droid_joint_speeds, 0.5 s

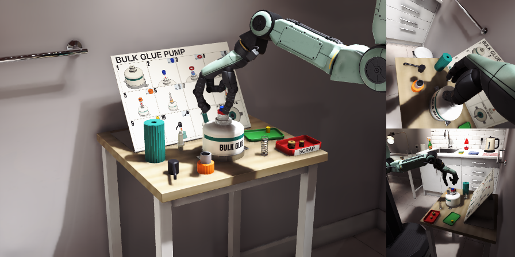R joints -11 -4 109 17 -70 -28, 514 163 161, 3 2 -100, 78 62 3, 37, tips 19 28 149, 31 84 150, 8 84 150, -13 48 79. Torso joints 768. Camera -647 963 607, 80 -50 -34, -53 -85 -1

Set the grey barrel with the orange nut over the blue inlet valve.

[-0.21, 0.01, -0.33, 0.21, 0.13, -0.48, 0.68, 0.000, 0.000, 0.000, 0.000, 0.000, 0.000, 0.000, 0.000, 0.000, 0.000, -0.001, 0.002, 0.000]
